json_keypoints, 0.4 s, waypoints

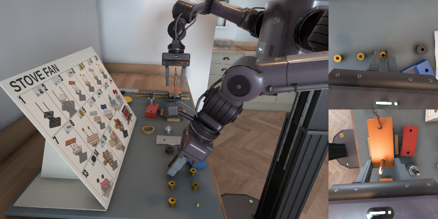R 457 -44 130, -1 28 -96, 100 0 -1, 49. L 467 358 30, 45 -8 -89, -16 -99 0, 14. Base. Camera 499 789 381, 0 -91 -40, -100 -2 5
{"right": {"points": [458.7, -77.4, 245.7, 422.6, -44.2, 130.8, 492.1, -44.5, 129.9]}, "left": {"points": [413.0, 367.7, 136.3, 464.5, 341.4, 29.7, 470.0, 375.5, 29.5]}, "base": [0.0, 0.0, 0.000]}

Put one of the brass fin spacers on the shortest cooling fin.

{"right": {"points": [458.6, -77.1, 223.9, 415.2, -44.4, 109.1, 498.7, -44.7, 107.8]}, "left": {"points": [412.5, 367.8, 136.4, 464.9, 348.9, 29.6, 468.1, 368.6, 29.5]}, "base": [0.1, 0.0, 0.000]}
